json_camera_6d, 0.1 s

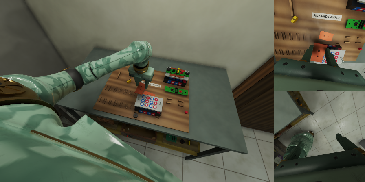R 526 310 348, 0 58 82, 84 44 -31, 110. L 27 -33 609, 7 56 82, 91 29 -28, 41. Base. Head 32 55. Camera 608, 0 -58 -82
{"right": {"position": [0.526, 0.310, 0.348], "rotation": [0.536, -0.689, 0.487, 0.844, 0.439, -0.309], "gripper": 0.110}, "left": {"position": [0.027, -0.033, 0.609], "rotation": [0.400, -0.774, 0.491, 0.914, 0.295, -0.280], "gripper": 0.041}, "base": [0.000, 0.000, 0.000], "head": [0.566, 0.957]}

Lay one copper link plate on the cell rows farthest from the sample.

{"right": {"position": [0.526, 0.310, 0.348], "rotation": [0.536, -0.690, 0.487, 0.844, 0.439, -0.308], "gripper": 0.110}, "left": {"position": [0.043, 0.002, 0.590], "rotation": [0.303, -0.786, 0.539, 0.953, 0.234, -0.194], "gripper": 0.031}, "base": [0.000, 0.000, 0.000], "head": [0.566, 0.957]}
